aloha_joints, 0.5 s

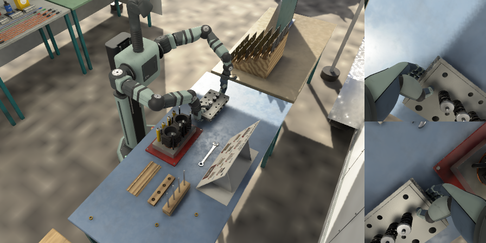R joints 90 11 76 85 54 -6 76, 485 84 68, 2 85 -52, 0 -52 -85, 39, tips 13 26 102, 18 78 105, 4 78 105, -11 80 102. L joints 109 55 45 85 49 -32 33, 487 298 70, -2 -86 -51, -1 -51 86, 38, tips 12 -28 102, 17 -78 105, 3 -78 105, -11 -80 102. Torso joints 723. Base. Camera 1120 -1075 1428, -39 55 -74, 83 56 -1
[1.896, 0.955, 0.782, 1.489, 0.847, -0.562, 0.580, 0.47, 0.012, -0.028, 0.102, 0.017, -0.078, 0.105, 0.003, -0.078, 0.105, -0.011, -0.080, 0.102, 1.571, 0.192, 1.320, 1.482, 0.946, -0.104, 1.332, 0.48, 0.013, 0.026, 0.102, 0.018, 0.078, 0.105, 0.004, 0.078, 0.105, -0.011, 0.080, 0.102, 0.723, 0.000, 0.000, 0.000]

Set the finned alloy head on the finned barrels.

[2.106, 0.959, 0.781, 1.545, 1.005, -0.654, 0.595, 0.29, 0.015, -0.041, 0.097, 0.017, -0.056, 0.104, 0.003, -0.064, 0.104, -0.010, -0.074, 0.102, 1.719, 0.210, 1.411, 1.551, 1.036, -0.211, 1.426, 0.30, 0.015, 0.043, 0.096, 0.018, 0.055, 0.104, 0.004, 0.064, 0.104, -0.011, 0.073, 0.102, 0.724, 0.000, 0.000, 0.000]
